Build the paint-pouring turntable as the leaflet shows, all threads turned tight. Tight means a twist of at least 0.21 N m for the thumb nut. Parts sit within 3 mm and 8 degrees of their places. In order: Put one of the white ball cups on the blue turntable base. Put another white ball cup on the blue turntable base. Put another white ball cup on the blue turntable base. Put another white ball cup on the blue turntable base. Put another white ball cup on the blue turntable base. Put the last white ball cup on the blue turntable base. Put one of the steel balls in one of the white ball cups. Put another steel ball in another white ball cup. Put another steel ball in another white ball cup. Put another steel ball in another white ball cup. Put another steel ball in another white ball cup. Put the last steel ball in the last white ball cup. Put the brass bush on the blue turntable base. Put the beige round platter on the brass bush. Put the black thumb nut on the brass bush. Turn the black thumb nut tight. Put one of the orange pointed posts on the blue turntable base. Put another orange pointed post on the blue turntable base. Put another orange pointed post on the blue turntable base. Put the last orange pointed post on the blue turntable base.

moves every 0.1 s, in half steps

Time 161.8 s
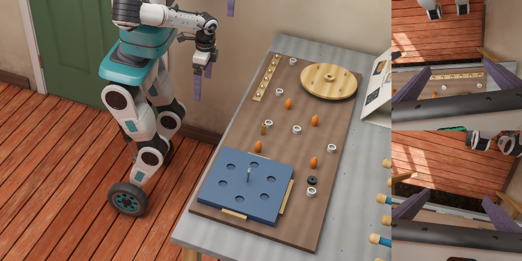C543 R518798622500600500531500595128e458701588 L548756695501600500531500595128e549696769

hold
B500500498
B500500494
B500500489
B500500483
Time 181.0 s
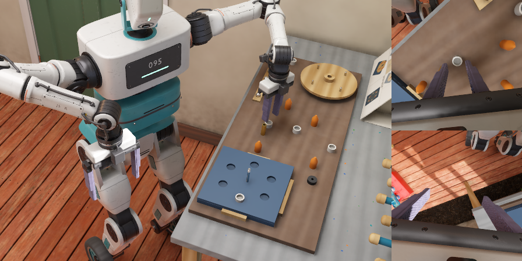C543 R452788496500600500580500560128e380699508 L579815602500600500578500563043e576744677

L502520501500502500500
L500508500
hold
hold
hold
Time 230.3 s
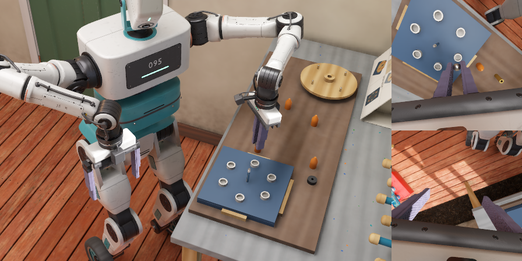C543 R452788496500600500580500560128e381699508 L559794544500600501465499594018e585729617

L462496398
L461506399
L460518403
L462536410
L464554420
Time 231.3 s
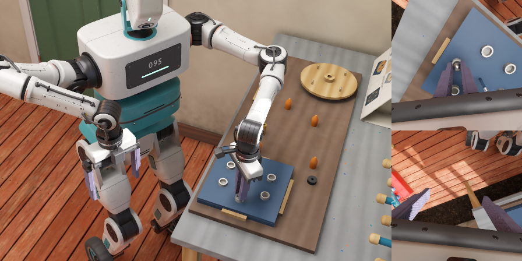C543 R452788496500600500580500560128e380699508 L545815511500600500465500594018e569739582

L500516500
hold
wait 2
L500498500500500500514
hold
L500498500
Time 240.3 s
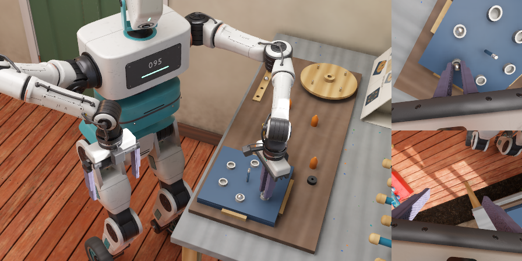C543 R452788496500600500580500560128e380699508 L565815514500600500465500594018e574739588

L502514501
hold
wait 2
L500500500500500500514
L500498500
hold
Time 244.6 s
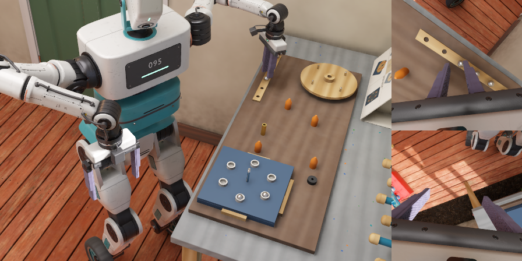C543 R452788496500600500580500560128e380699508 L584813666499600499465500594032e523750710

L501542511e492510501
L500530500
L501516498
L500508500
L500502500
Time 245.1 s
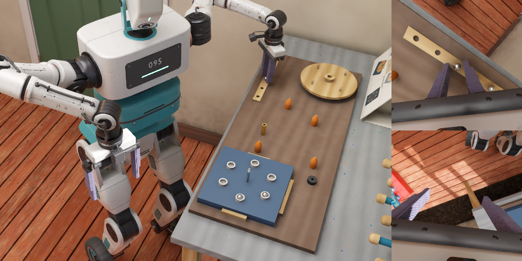C543 R452788496500600500580500560128e380699508 L584822669500600500465500594032e522752710

hold
hold
L500500500500500500490
L500500500500500500478
hold
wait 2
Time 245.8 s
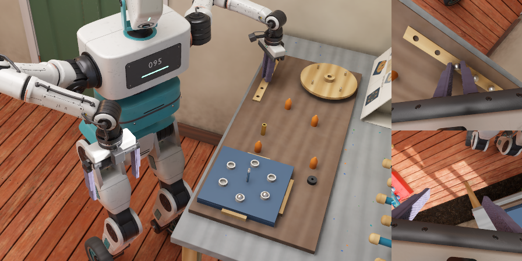C543 R452788496500600500580500560128e380699508 L584822669500600500465500594018e522752710

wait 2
L500498500
L500488500
L500476494
L501464477
L501458456e531500495
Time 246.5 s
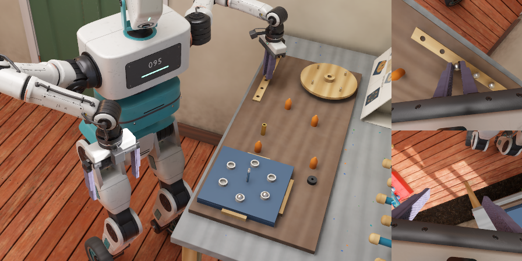C543 R452788496500600500580500560128e380699508 L584816665500600500465500594018e523750710

L503460428
L504466405
L500476394e588494473
L497486391e591498463
L493492390
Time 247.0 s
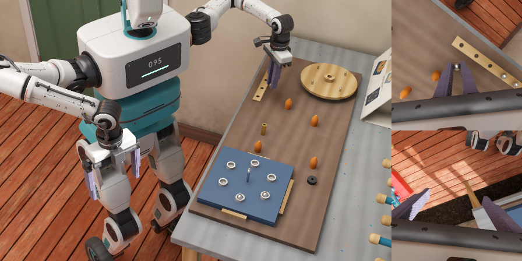C543 R452788496500600500580500560128e381698508 L585809642500600501465499594018e544749704

L489494392
L486494392
L483494392
L479496394
L476494394
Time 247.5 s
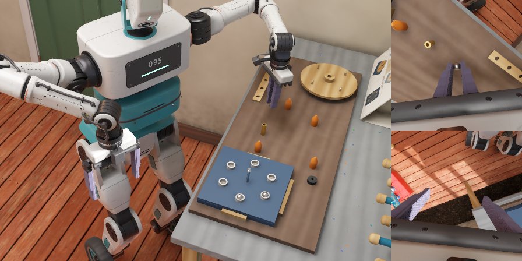C543 R452788496500600500580500560128e381698508 L580807609500600501465499594018e569744686

L471494394
L466494396
L464494396
L461494399
L457494401
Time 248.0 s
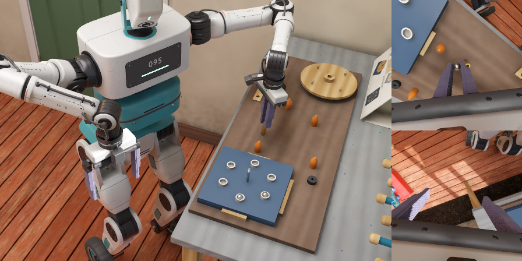C543 R452788496500600500580500560128e381698508 L571806584500600501465500594018e585740657

L453494402
L449494404e513484389
L446494404e503480388
L443494407
L439494409
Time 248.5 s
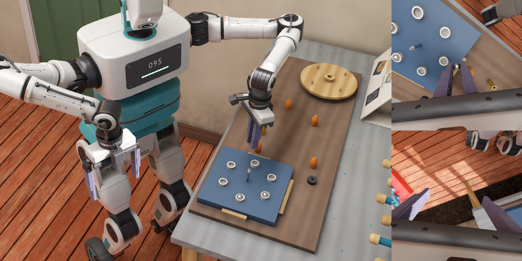C543 R452788496500600500580500560128e380699508 L556804555500600500465500594018e588736626

L436496412
L435500413
L431508415
L431514421
L441528434
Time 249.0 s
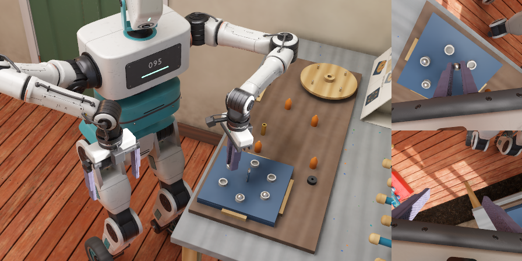C543 R452788496500600500580500560128e381699508 L537806532500600500465500594018e579737597

L454540452
L476546473
L492542491e492512488
L501528498e500504500
L500514500e502508501
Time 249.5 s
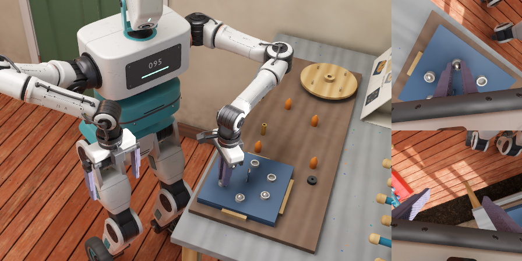C543 R452788496500600500580500560128e380699508 L533816527500600500465500594018e574741589

Le502508501
hold
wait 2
L500498500500500500514
hold
L500498500
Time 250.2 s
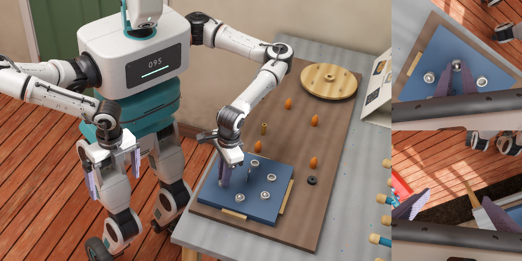C543 R452788496500600500580500560128e381699508 L533816527500600500465500594018e575742589

hold
L500498500
hold
L500496500
L502492501
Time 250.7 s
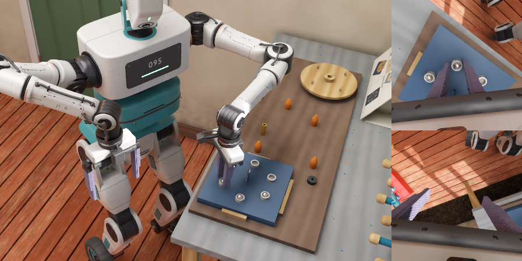C543 R452788496500600500580500560128e381699508 L533815527500600500465500594032e575741589

L503476503
L506460508
L521446524
L540442543
L554452563
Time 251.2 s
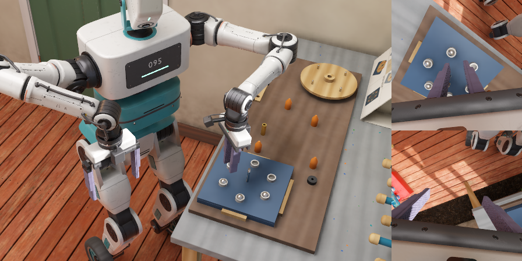C543 R452788496500600500580500560128e380699508 L539803534500600499465501594032e578736596

L563466574
L566478582
L565488587e529492600
L564496588
L562502590
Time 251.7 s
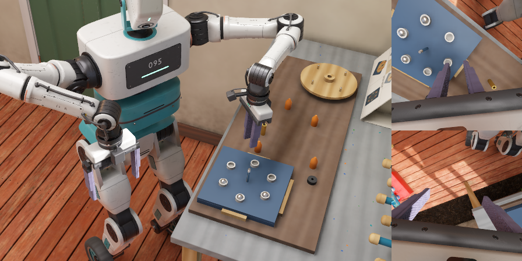C543 R452788496500600500580500560128e380699508 L556799557500600499465501594032e587734623

L558504591
L556508594
L553510594
L550510597
L547510598
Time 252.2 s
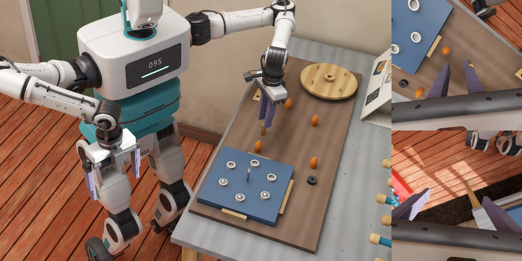C543 R452788496500600500580500560128e380699508 L571801583500600499465501594032e586739654

L544510598
L542510601
L539510601
L535510603
L532510603e429518584
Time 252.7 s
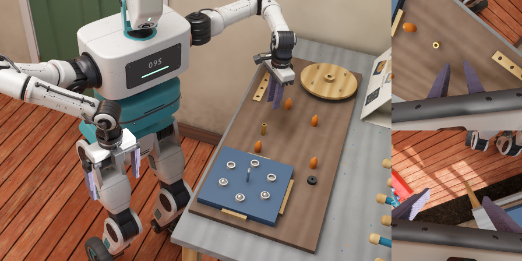C543 R452788496500600500580500560128e380699508 L581804608500600499465501594032e571744683

L529510603e426522578
L527510606e422524567
L524510606
L519508605
L517510608
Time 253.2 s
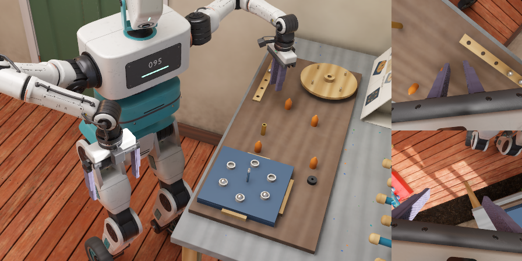C543 R452788496500600500580500560128e380699508 L588807640500600499465500594032e549749701

L514510608501500498500
L511508608e423512530
L508508609e429512523
L504514607e434510517
L502518603
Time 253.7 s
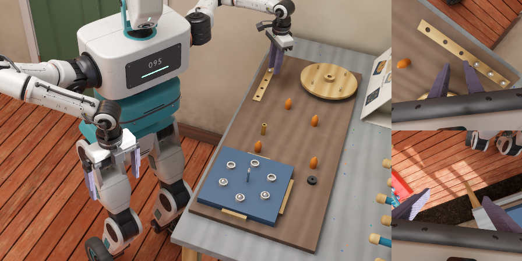C543 R452788496500600500580500560128e380699508 L590810670500600499465501594032e528752709

L501528589
L499540568
L499546537e476512503
L499544513e493514499
L502530501
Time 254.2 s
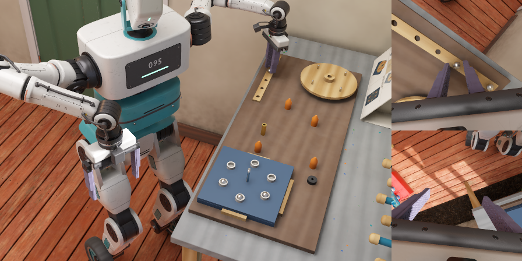C543 R452788496500600500580500560128e380699508 L589820682500600500465500594032e520754710

L501516498
L501506498
hold
hold
L499500502500500500490
L499500502500500500478
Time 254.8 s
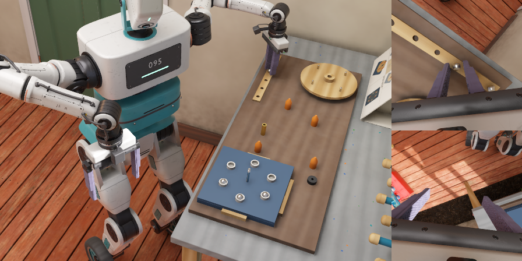C543 R452788496500600500580500560128e380699508 L590822682500600500465500594032e520754710

hold
hold
hold
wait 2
L500498500
L498490499
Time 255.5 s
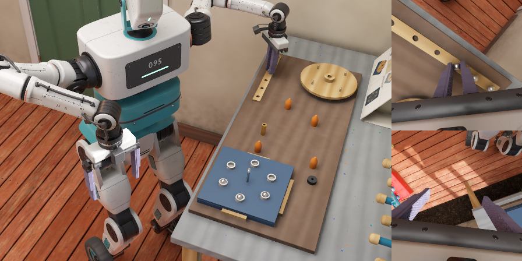C543 R452788496500600500580500560128e380699508 L590822682500600500465500594018e520754710

L498478493
L495470472
L494468447e517498499
L491474423e535502494
L490480406e543502493
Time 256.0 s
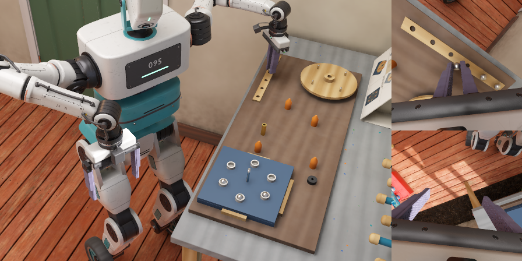C543 R452788496500600500580500560128e380699508 L588815674500600500465500594018e524753710

L489484397e555498489
L486488395e566496483
L486488395e575492475
L488488396e579490471
L488488396e583494461
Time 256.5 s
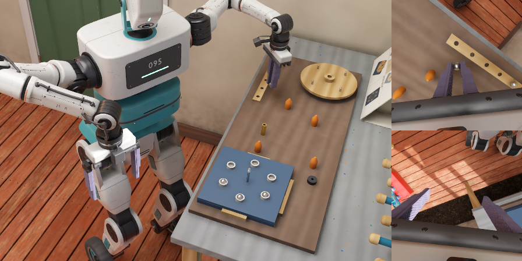C543 R452788496500600500580500560128e380699508 L585811646500600501465499594018e543751705

L488490396
L489488394
L486490395
L486488395
L488488396
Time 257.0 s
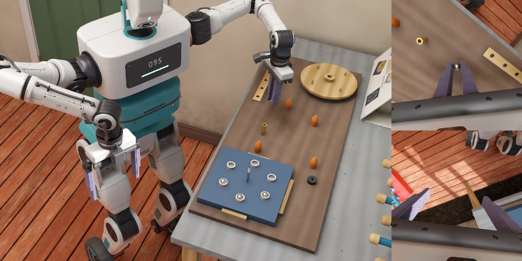C543 R452788496500600500580500560128e381698508 L582808617500600501465500594018e567745687

L488488396
L488488396
L488488396
L488488396
L488490396
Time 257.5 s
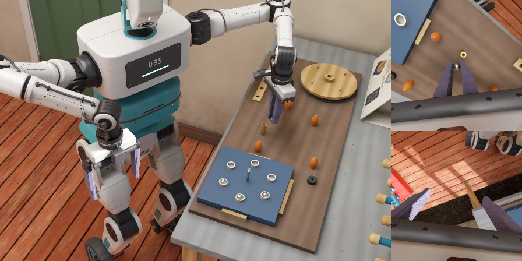C543 R452788496500600500580500560128e381698508 L578804585500600500465500594018e584739660

L488490396
L488488396
L488490396e508480395
L488494396
L489498394
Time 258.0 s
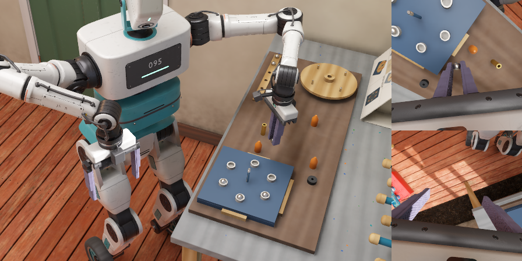C543 R452788496500600500580500560128e380699508 L575802557500600500465500594018e588735631

L488510396
L490522403
L492538421
L495550445
L498552472
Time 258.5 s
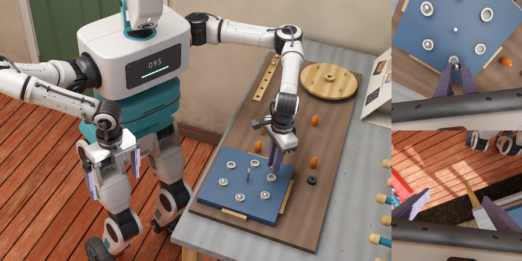C543 R452788496500600500580500560128e380699508 L572810533500600500465500594018e584737608

L499544492
L501528498
L502514501
hold
hold
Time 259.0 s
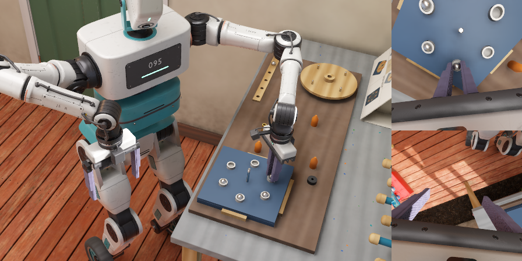C543 R452788496500600500580500560128e380699508 L572816532500600500465501594018e584741607

L500500500
hold
L500500500500500500514
L500498500
hold
L500498500
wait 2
L500498500
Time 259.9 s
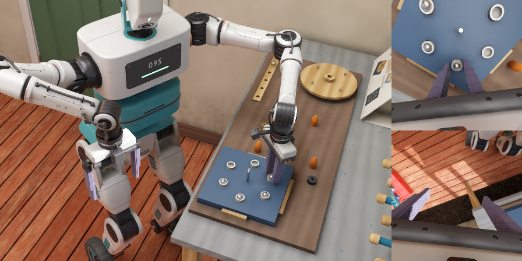C543 R452788496500600500580500560128e380699508 L572816532500600500465501594032e584741607

L500496500
L500490500
L500476506
L501462514
L506454542
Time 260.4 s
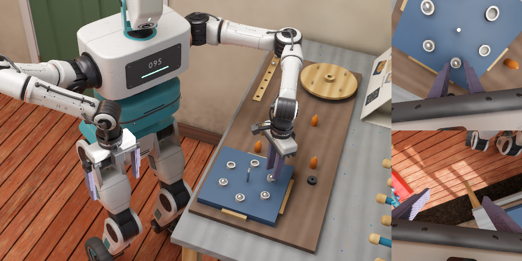C543 R452788496500600500580500560128e380699508 L572811534500600499465501594032e584738608

L510456570
L514470593e518482585
L515484604
L514494611
L516500612
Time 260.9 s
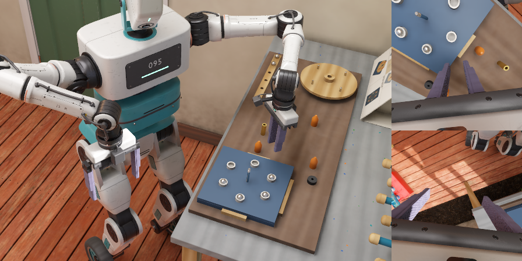C543 R452788496500600500580500560128e380699508 L576804558501600499465501594032e588736633

L516504612
L515506610
L515506610
L517506611
L516506612
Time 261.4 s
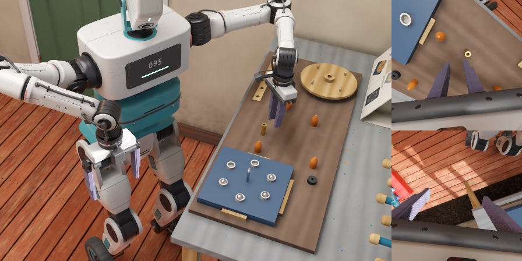C543 R452788496500600500580500560128e380699508 L580805586501600499465501594032e582741665

L514506611
L515506610
L518504609
L517504611e421528580
L515506610
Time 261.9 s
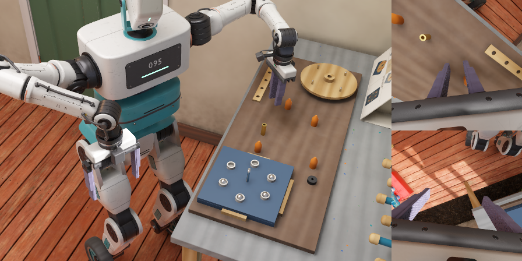C543 R452788496500600500580500560128e380699508 L584806616500600499465501594032e563747691

L515506610
L517506611
L515506610
L515506610
L517504611e425494530
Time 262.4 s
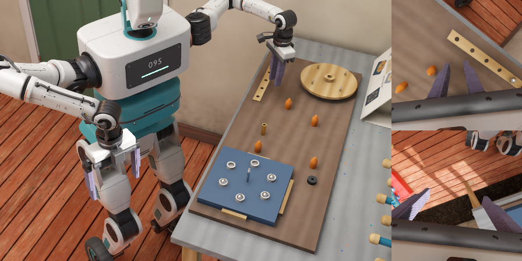C543 R452788496500600500580500560128e380699508 L588808649500600499465501594032e539751706

L517504611
L518504609
L515506610e453500512
L515508610e461504508
L515512607e468500506
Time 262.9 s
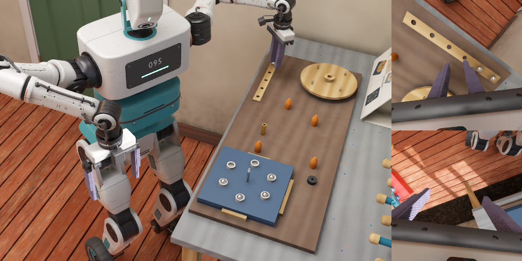C543 R452788496500600500580500560128e380699508 L593810679500600499465501594032e524751710

L514524590e482502503
L510538570e489508501
L507544538e492510501
L502544513e498512499
L502532501
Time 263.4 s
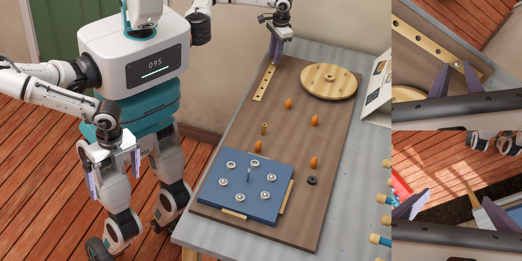C543 R452788496500600500580500560128e380699508 L595819695499600499465500594032e521753710

L501518498501500498500
hold
hold
L500500500
hold
L500500500500500500490
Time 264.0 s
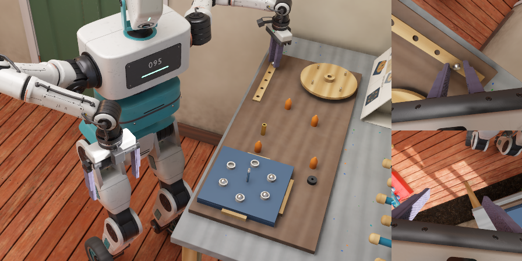C543 R452788496500600500580500560128e380699508 L595822695500600500465500594032e521753710

hold
L498500499
hold
hold
L500500500500500500488
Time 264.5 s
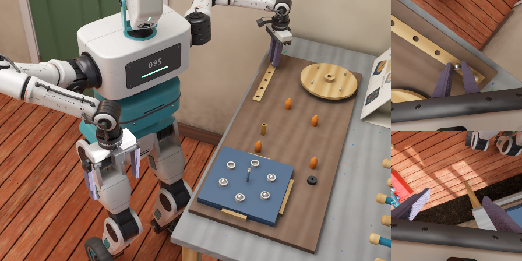C543 R452788496500600500580500560128e380699508 L595822695500600500465500594022e521753710

hold
L500498500
L500488497
L499478492
L495472472
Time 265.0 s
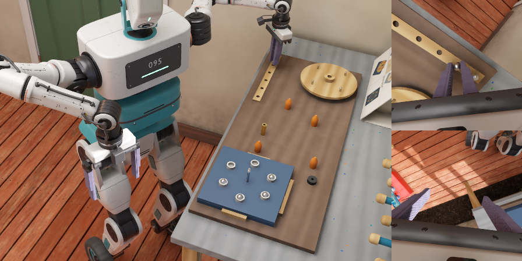C543 R452788496500600500580500560128e380699508 L594819693500600500465500594018e521752710

L492470445e508496499
L486476419e515502498
L482482399e525500496
L479486391e536500492
L478490392e539500492
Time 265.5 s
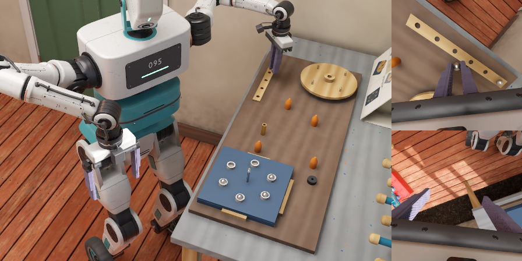C543 R452787496500600500580500560128e380699508 L590813669501600501465499594018e526752710

L476492391e547500488
L473492391e558498482
L472492393499500502500e563498480
L471492394e572492473
L468492394e578492462
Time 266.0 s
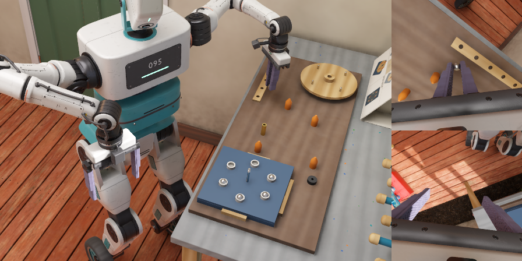C543 R452788496500600500580500560128e380699508 L583811639500600501465499594018e543751705

L468490394
L468490394
L464492396
L461492396499500502500
L460492398
